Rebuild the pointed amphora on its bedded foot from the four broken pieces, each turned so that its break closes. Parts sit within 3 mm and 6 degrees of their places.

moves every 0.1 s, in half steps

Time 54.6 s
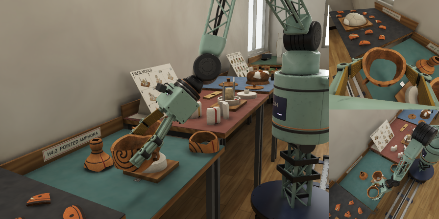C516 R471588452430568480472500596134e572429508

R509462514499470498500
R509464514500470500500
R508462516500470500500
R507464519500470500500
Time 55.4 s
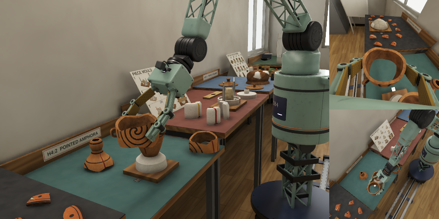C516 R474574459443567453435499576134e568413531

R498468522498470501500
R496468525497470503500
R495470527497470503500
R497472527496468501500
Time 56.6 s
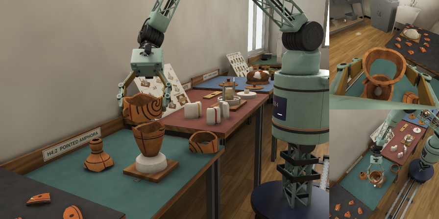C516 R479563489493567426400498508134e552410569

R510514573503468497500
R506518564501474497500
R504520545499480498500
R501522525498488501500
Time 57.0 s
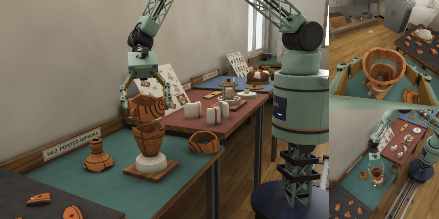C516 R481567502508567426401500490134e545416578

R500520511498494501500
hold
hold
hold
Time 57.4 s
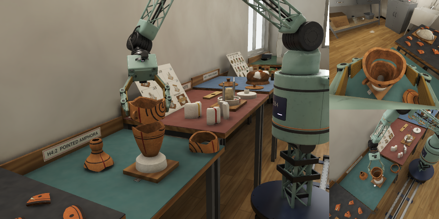C516 R481569502509567426401499488134e543418579

hold
hold
R498508501502500499500
R498520501
R499528498
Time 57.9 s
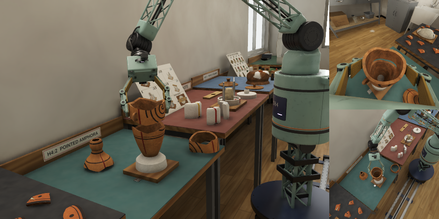C516 R480571502509567427401500488134e542420578

R500528500
R500522500
R501516502
R501512502
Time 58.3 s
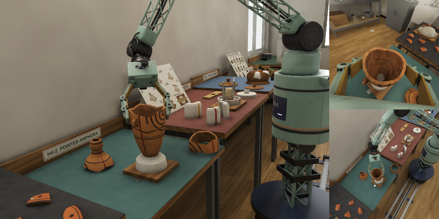C516 R480577502509567426401500488134e539423578

R501508502
R500506500
R499506498502500499525
hold
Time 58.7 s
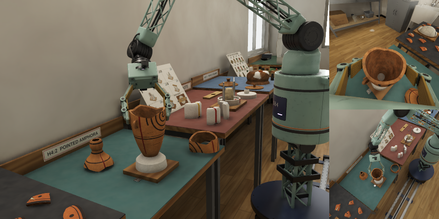C516 R480578502509567427401500488134e539424578

hold
hold
hold
hold
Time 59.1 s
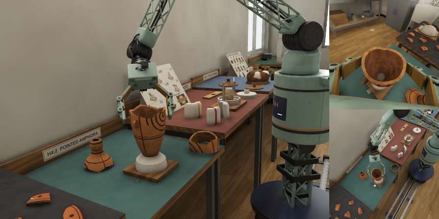C516 R480579502509568427401500488159e539424577

hold
hold
R500486513500502500500
R501472525503506501500
R503464544508514499500
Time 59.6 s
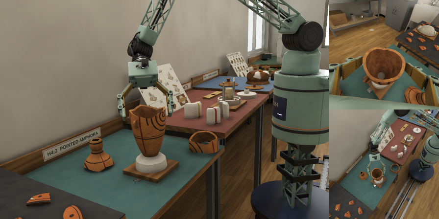C516 R480577504508568427401500489159e541421579

R507472555512524498500
R519486563516528496500
R532500565518530498500
R551514562518530498500
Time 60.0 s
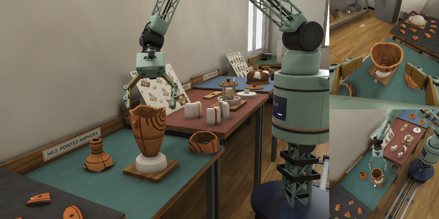C516 R484572518494575434401501511159e550408584

R569522560519528495500
R580528554519524493500
R587530545518518491500
R593530538516514492500
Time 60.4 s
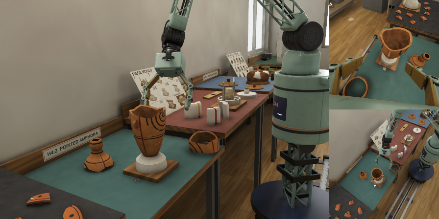C516 R498577529485581443404502529159e559399585

R598530534516512490497
R598530534516512490500
R595530538516512490500
R592536543517512487500
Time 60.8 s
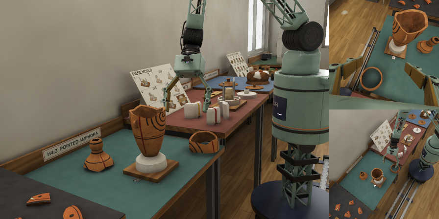C516 R521583538483587454409503541156e564395582

R587540545517512487500
R575544541515512488500
R561548533515510488500
R537546520
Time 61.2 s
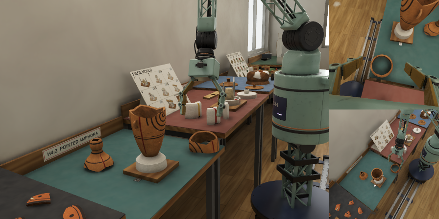C516 R537592547485592465414505550156e562397580

R520540508506502493500
R507524502
hold
hold
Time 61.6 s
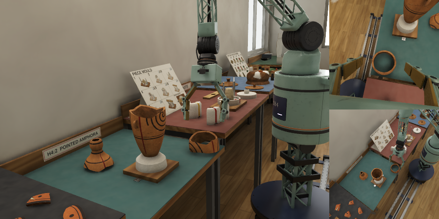C516 R539597548487593467414506551156e559401578

R500500500
R500504500
R499518498
R498536494
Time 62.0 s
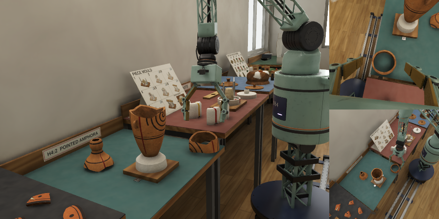C516 R539599548487594467414506551156e557402577

R496558489503498501500
R496572489
R496576489
R497570491
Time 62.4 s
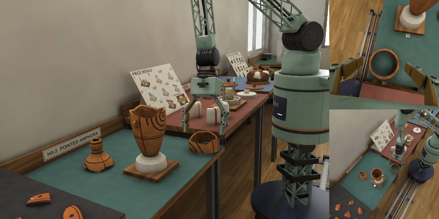C516 R538613546487594468414506550156e546416572

R499554492
R500536494500500500460
R499518496498500501460
R499508498500500500460
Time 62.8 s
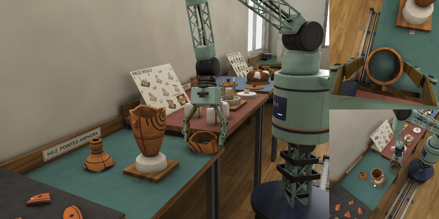C516 R538622544488594468414506550150e540425569

R500502500500500500460
R502498499501500502460
R501498502501500502490
R500500500500500500490
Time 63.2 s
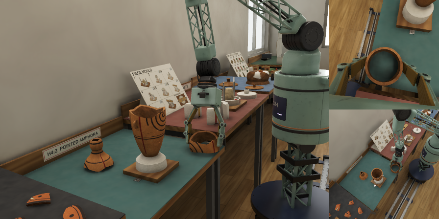C516 R538622544487594468414505550132e540425569

R498500501500500500490
R500500500500500500500
hold
hold
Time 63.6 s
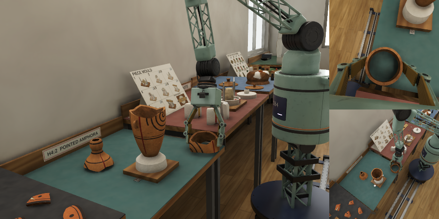C516 R538623544487594468414506550132e540426569

hold
hold
R495478498503504501500
R490456495503508501500
R484434491505516502500
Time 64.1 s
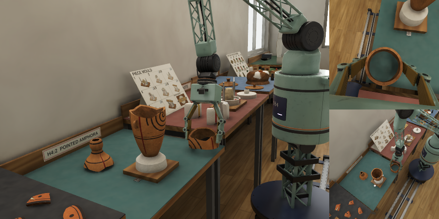C516 R537616544485594469416505554132e543421569

R474424486508526504500
R472418483510534505500
R472418481509536507500
R475422477505536509500
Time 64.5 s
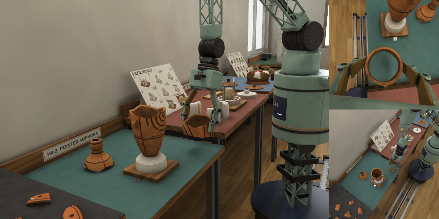C516 R531599540476595480432498573132e560403562

R481422477503536508500
R485426476500536506500
R489432476500534504500
R492438477498530505500
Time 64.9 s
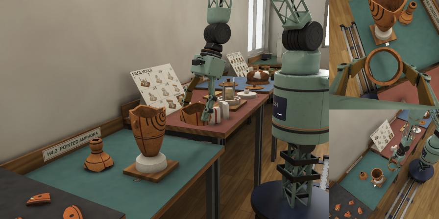C516 R528584535468594487454496589132e577391558

R494442477496526506500
R492446479496524506500
R490450478495524504500
R485452478495522504500
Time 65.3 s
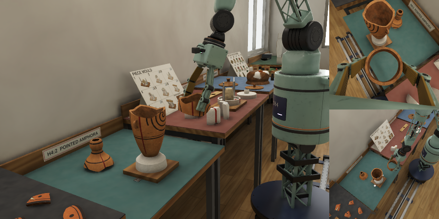C516 R526572530463592491472498596132e589383557

R483454476495520504500
R481454477495518504500
R475456477495516504500
R468458478496514506500
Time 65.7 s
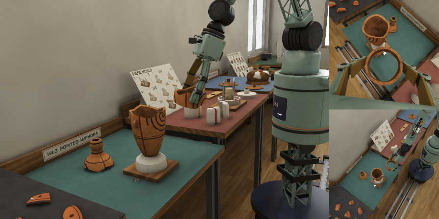C516 R521563525459591493485501599132e596379557

R464460477496514506500
R462458478498512505500
R458466477499508503500
R453470477499506503500
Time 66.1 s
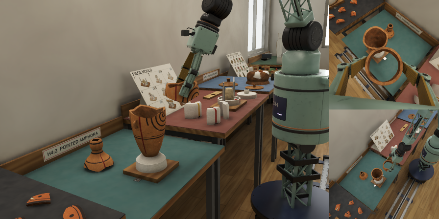C516 R513556521457590495493502600132e599378557

R451472477499506503500
R449474476501504502500
R440478471503500501500
R434482465
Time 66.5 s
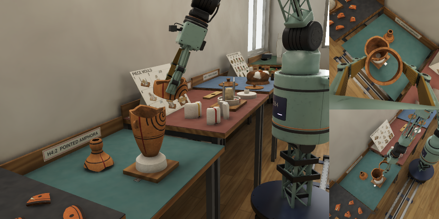C516 R501552515457590498495500600132e596380556

R428488461500496500500
R422496456500492500500
R422504456500492500500
R437512463499494503500
